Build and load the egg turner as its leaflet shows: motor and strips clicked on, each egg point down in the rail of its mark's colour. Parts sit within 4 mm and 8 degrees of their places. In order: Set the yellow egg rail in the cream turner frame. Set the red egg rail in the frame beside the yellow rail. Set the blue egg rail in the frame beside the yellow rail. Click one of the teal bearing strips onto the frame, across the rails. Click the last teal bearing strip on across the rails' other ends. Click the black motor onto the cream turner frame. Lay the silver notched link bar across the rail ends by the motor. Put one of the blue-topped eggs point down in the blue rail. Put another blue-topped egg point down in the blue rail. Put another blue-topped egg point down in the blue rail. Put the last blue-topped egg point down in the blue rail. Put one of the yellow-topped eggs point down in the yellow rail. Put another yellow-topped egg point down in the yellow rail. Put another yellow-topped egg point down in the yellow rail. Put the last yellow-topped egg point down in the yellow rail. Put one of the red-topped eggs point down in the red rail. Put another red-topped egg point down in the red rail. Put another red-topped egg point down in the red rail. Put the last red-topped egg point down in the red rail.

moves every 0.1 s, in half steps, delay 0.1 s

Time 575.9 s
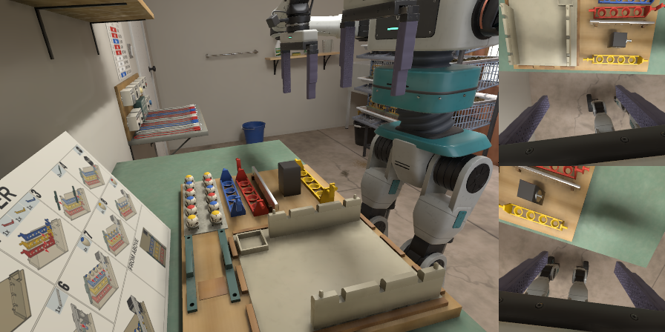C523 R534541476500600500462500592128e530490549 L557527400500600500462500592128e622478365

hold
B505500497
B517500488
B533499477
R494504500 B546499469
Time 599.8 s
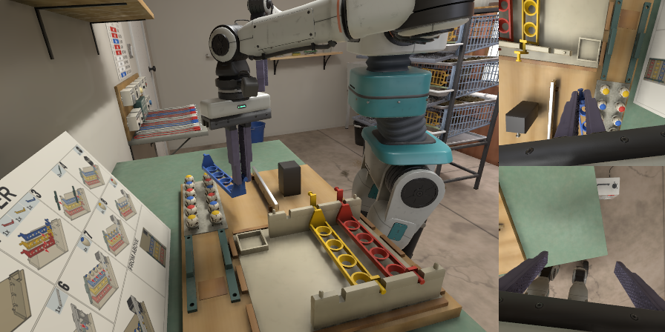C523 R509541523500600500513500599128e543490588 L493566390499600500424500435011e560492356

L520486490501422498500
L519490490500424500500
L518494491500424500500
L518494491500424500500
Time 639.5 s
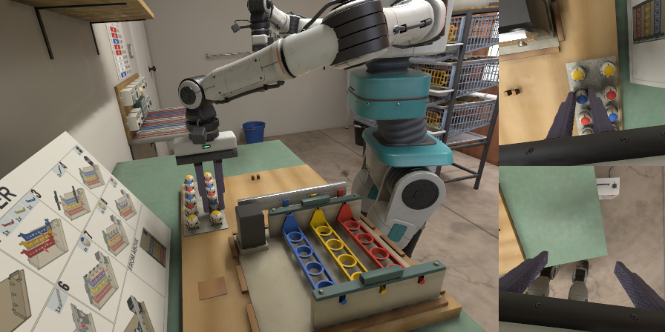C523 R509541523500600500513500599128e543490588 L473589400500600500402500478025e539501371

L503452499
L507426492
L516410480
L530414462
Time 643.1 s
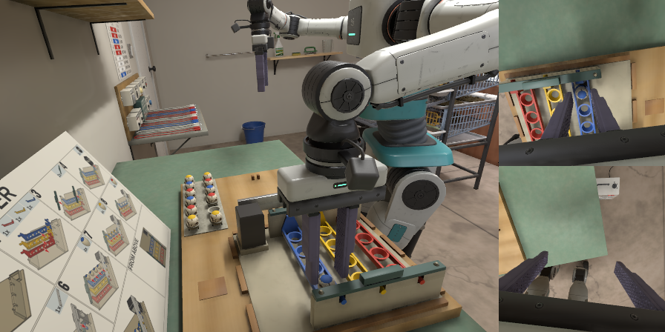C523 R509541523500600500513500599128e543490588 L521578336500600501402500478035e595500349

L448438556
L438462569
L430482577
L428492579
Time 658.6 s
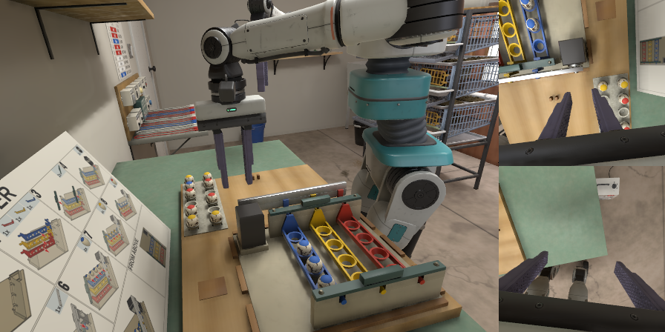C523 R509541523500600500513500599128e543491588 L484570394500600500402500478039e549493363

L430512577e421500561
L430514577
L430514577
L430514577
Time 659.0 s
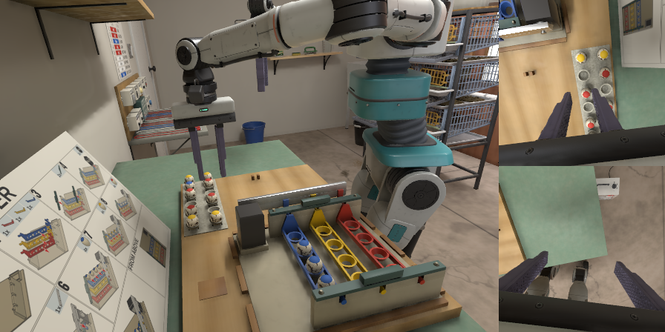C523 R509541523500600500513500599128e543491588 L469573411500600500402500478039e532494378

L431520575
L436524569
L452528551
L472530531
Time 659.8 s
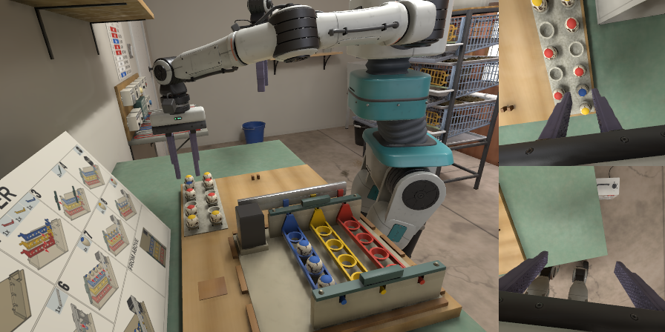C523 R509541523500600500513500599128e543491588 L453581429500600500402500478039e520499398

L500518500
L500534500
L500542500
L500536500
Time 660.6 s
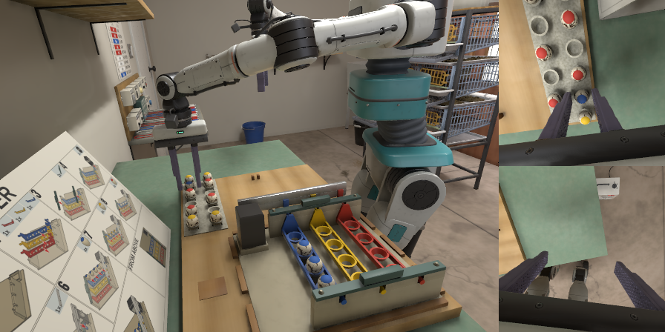C523 R509541523500600500513500599128e543491588 L452589429500600500402500478039e520504400

hold
hold
hold
hold
hold
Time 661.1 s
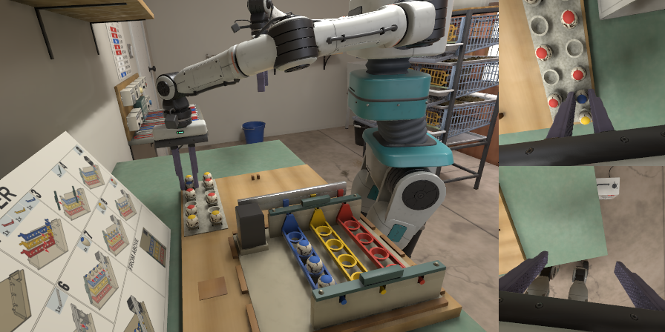C523 R509541523500600500513500599128e543491588 L453589429500600500402500478025e520504400

hold
hold
L503478497
L510456491
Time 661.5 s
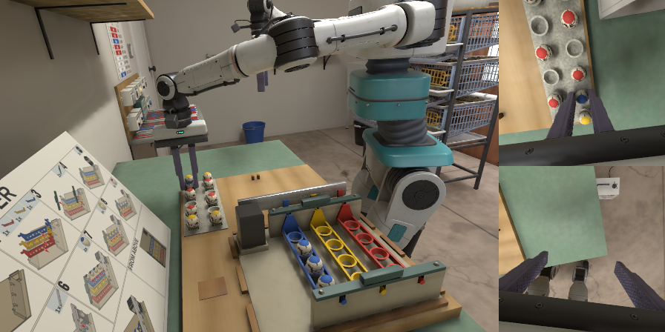C523 R509541523500600500513500599128e543491588 L453589429500600500402500478025e520503399

L530444470
L552446448
L567454435
L573466430
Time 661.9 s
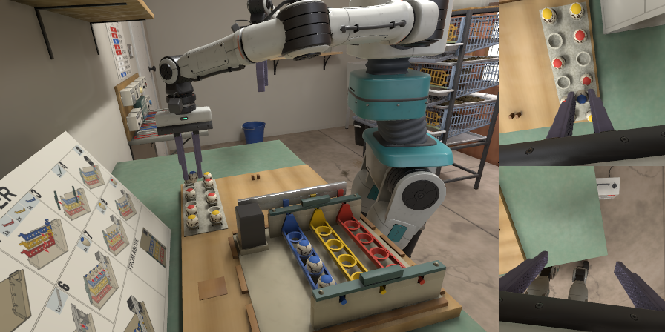C523 R509541523500600500513500599128e543491588 L460577421499600500402499478025e528496383

L576474427e566480419
L577476425
L577478425
L577478425
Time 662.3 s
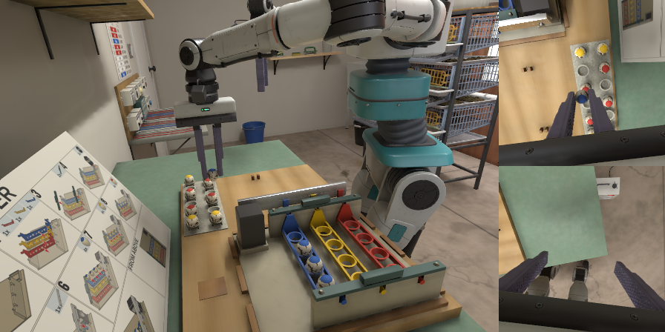C523 R509541523500600500513500599128e543491588 L477571405499600500402499478025e544493366

L577478425
L575478425
L575478425
L577480425
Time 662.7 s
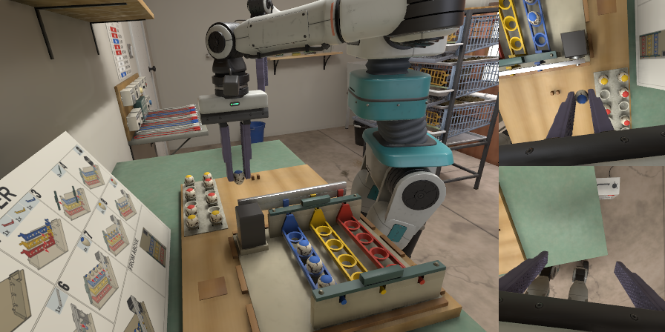C523 R509541523500600500513500599128e543491588 L493566389499600500402499478025e564495355

L577492425
L574508428
L564540438
L550568450
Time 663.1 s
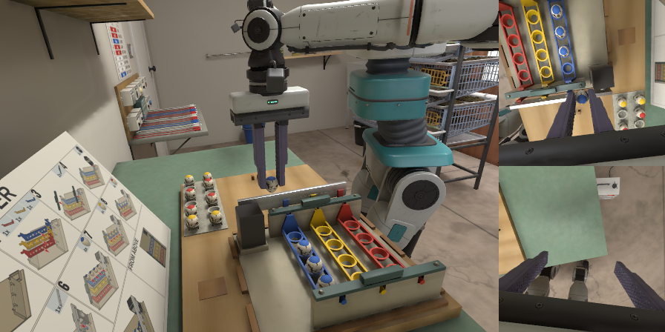C523 R509541523500600500513500599128e543491588 L511568371499600500402499478025e584499350

L530584468499498497500
L515584486
L506566496
L503540499
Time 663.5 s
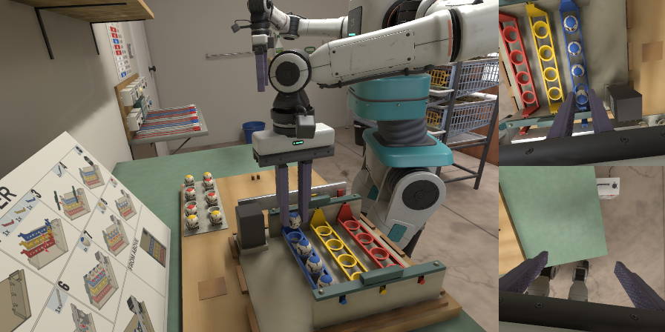C523 R509541523500600500513500599128e543491588 L515584367500600500403500478025e586499350

L500518500
hold
hold
hold
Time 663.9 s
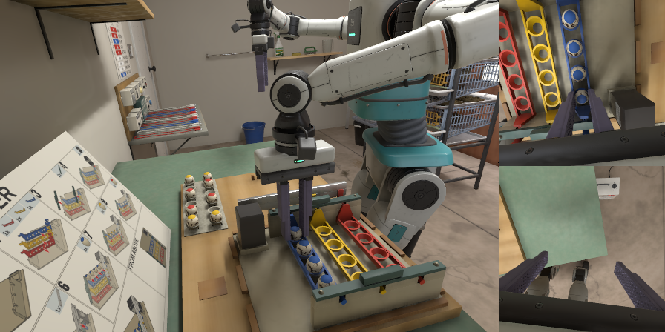C523 R509541523500600500513500599128e543491588 L515587367500600500403500477025e585499350

L500500500500502500510
hold
hold
hold
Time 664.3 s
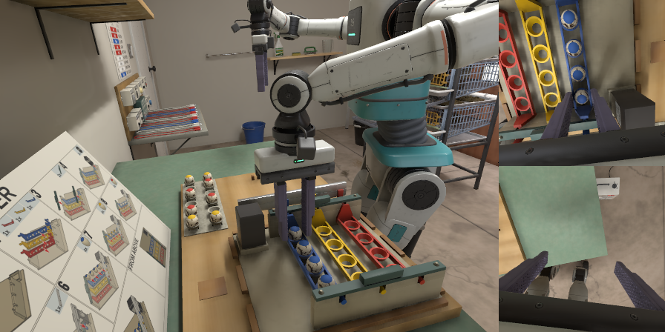C523 R509541523500600500513500599128e543491588 L515587367500600500402500478035e585499350

hold
hold
L500496500
L500478500
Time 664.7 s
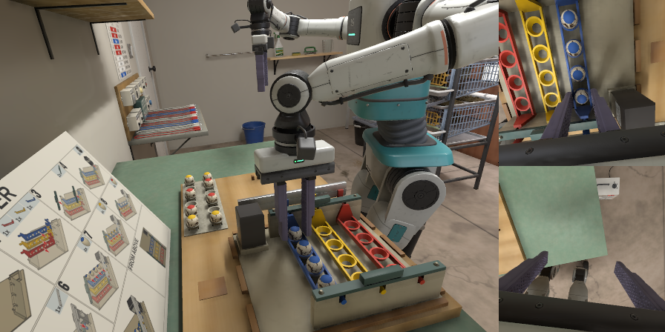C523 R509541523500600500513500599128e543491588 L515587367500600500402500478035e585499350

L497456501
L485434507
L466422518500500500504
L444432531
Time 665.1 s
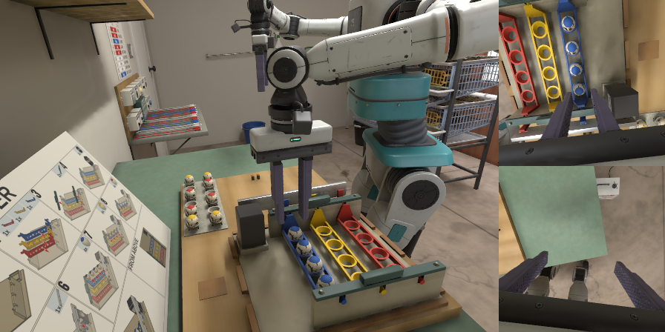C523 R509541523500600500513500599128e543491588 L512574369500600500402500478035e584499350

L427452540
L416474547e408480521
L411490549
Re501498498 L411506549e405480536
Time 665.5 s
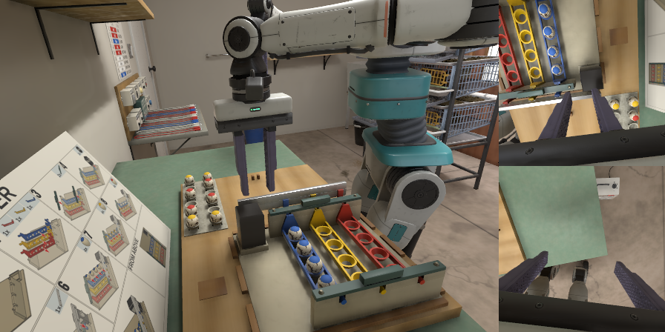C523 R509541523500600500513500599128e543490588 L494567379500600500402500478039e565495354

L412520545e411484543
L420536540
L437556535
L461556520
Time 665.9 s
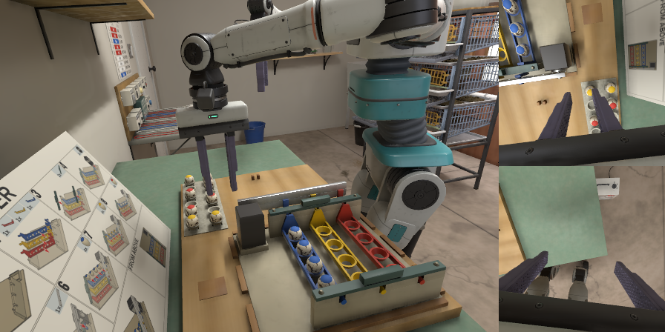C523 R509541523500600500513500599128e543490588 L477574388501600500402501478039e547494364

L485546507
L497528501
hold
hold
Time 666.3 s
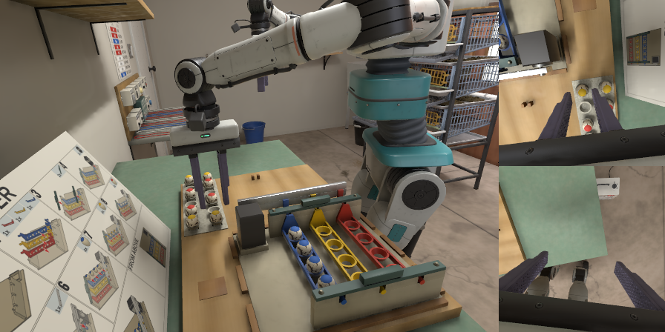C523 R509541523500600500513500599128e543490588 L475581389500600500402500478039e544496366

hold
L500518500
L500534500
L500540500
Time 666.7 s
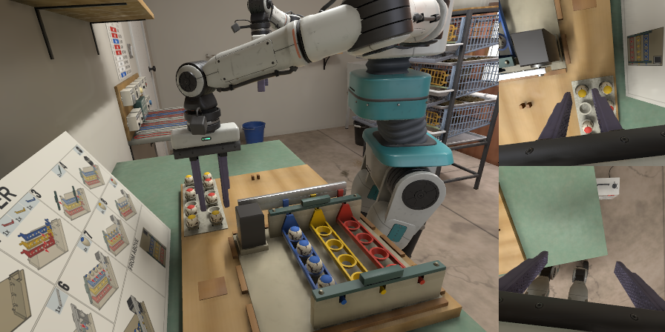C523 R509541523500600500513500599128e543490588 L475584389500600500402500478039e544497366

L500536500
L502522501
hold
L500500500
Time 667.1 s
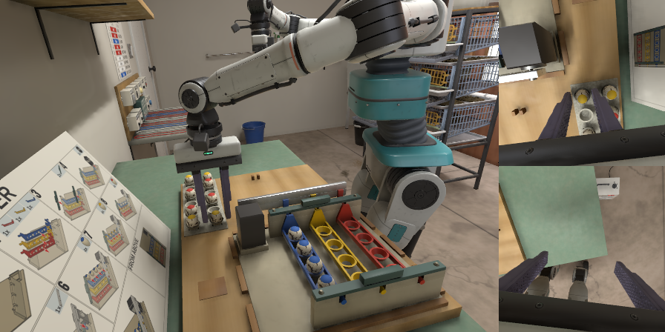C523 R509541523500600500513500599128e543490588 L475590389500600500402500478039e543499367

L500498500500500500484
hold
L500500500
hold
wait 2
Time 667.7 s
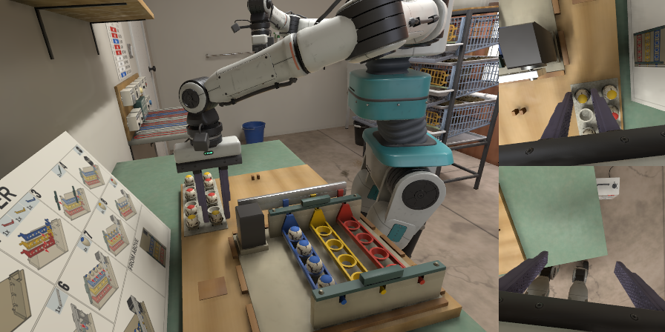C523 R509541523500600500513500599128e543490588 L475589389500600500402500478025e543499367

hold
L502500501500500500497
hold
hold
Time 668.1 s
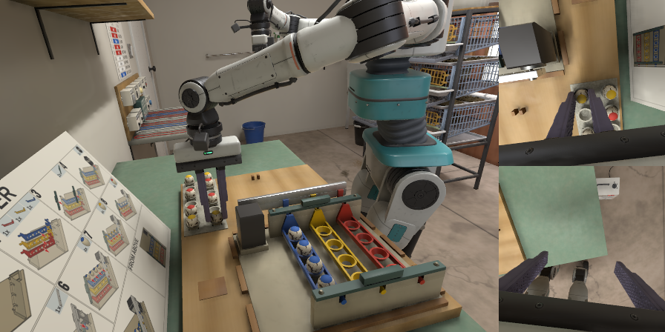C523 R509541523500600500513500599128e543490588 L475589389500600500402500478025e543499367

hold
L503480499
L503456499
L504426495
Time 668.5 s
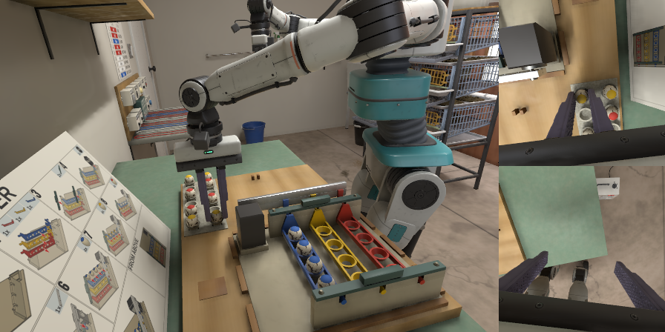C523 R509541523500600500513500599128e543490588 L475586389500600500402500478025e544498366

L512410489
L529410476
L545422463
L560450449
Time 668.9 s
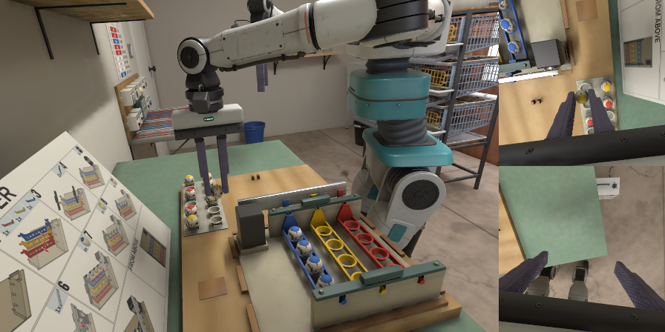C523 R509541523500600500513500599128e543490588 L480568385499600500402499478025e553493360

L574478441
L578500436
L580514435
L579520437
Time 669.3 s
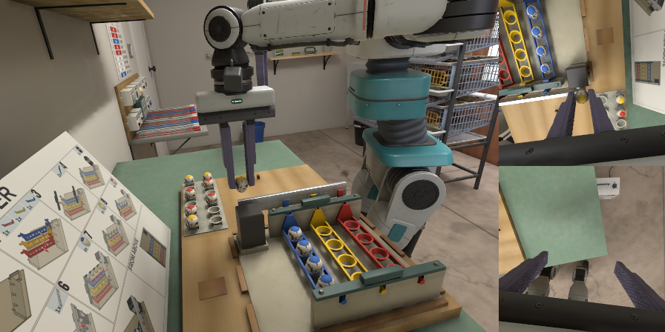C523 R509541523500600500513500599128e543490588 L496564372499600500402499478025e571496352

L578520436
L578520436
L579520437e582524495
L579522437e580528501
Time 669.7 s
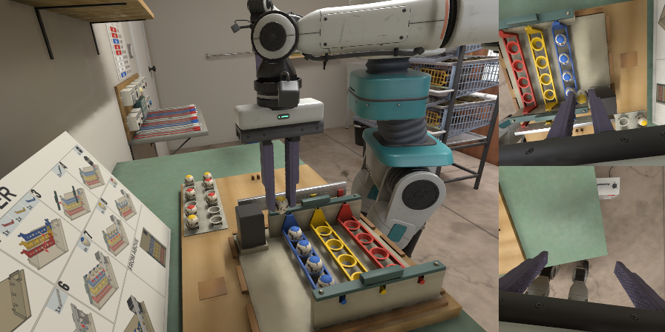C523 R509541523500600500513500599128e543490588 L513568358499600500402499478025e591500349

L578524436
L575530437
L572540440
L556552454e545512510
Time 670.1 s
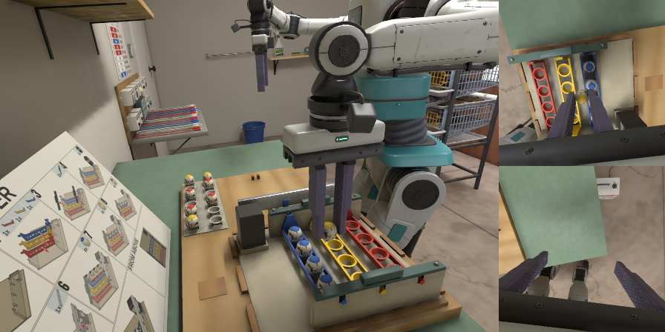C523 R509541523500600500513500599128e543490588 L530574344499600500402499478025e607504351

L540562470e525512507
L519552483
L506534494
L500516500
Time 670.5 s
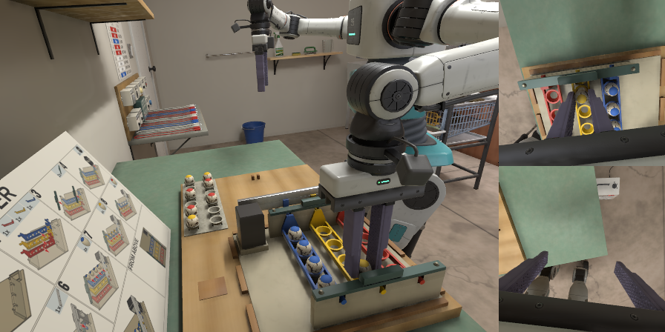C523 R509541523500600500513500599128e543490588 L537587338500600500402500478025e610505352

hold
hold
hold
L500500500500500500510
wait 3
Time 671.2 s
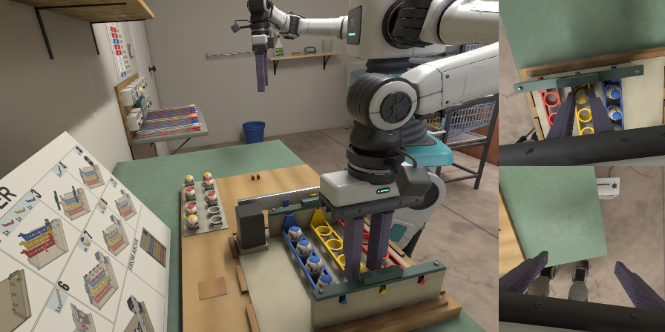C523 R509541523500600500513500599128e543490588 L537587338500600500402500478035e610505352

hold
hold
hold
hold
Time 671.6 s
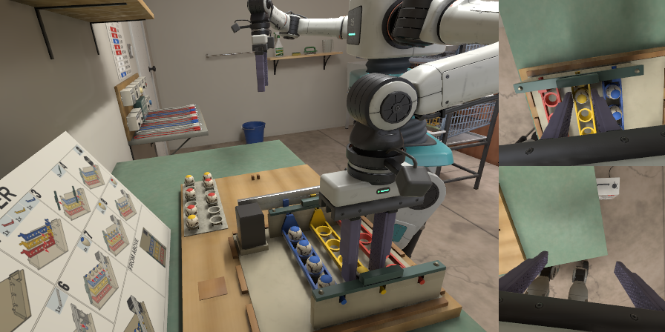C523 R509541523500600500513500599128e543490588 L537587338500600500402500478035e610505352

L499476502
L494452504
L473440518
L446438534501500498504e455496490
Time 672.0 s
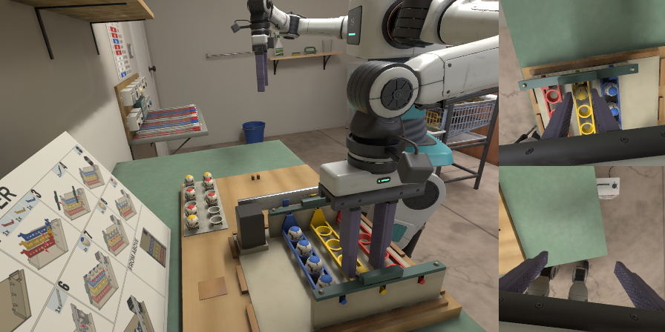C523 R509541523500600500513500599128e543490588 L535579340499600500402499478035e609504351

L427452546e430494488
L416470553
L410484557
L408488557
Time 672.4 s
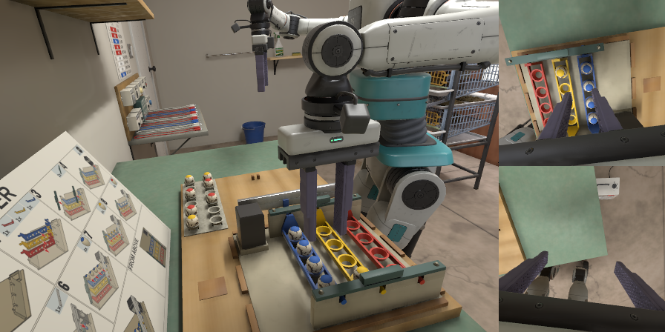C523 R509541523500600500513500599128e543490588 L519571350501600500402501478039e591501349

L410492557
L410492557
L407492559
L407490559
